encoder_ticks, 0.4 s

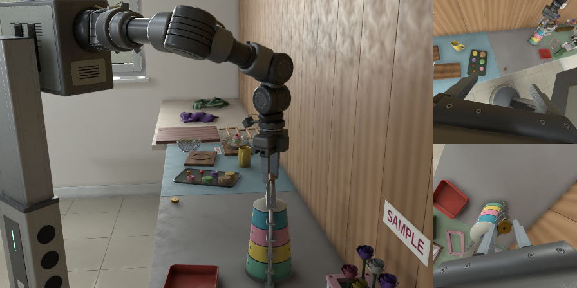R joints 81 103 -104 91 -67 2 162, 217 -716 239, 0 0 -100, 100 10 0, 35. L joints 131 22 -101 144 -35 -3 -33, 323 -10 532, 10 -61 -78, -96 -27 8, 110. Torso joints 928. Base. Camera -706 -1345 659, 72 64 -28, 66 -75 -2
2970,3218,862,3078,1287,2069,3895,35,3534,2300,896,3684,1651,2014,1674,110,928,0,0,2048

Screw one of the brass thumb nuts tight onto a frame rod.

2888,3212,913,3081,1316,2083,3345,35,3535,2300,896,3684,1651,2014,1675,110,928,0,0,2048
